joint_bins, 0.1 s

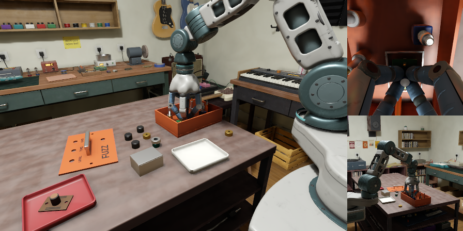R joints 41 -57 25 100 0 55 -119, 569 4 923, 0 0 -100, -71 70 0, 12, tips 0 -16 157, 15 0 157, 0 15 157, -16 0 157. Torso joints 584. Base. Camera 29 404 1222, 77 -50 -41, -55 -83 -3

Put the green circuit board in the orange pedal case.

128 128 128 128 128 128 128 0 128 128 128 128 128 128 128 128 128 128 128 128 128 128 128 128
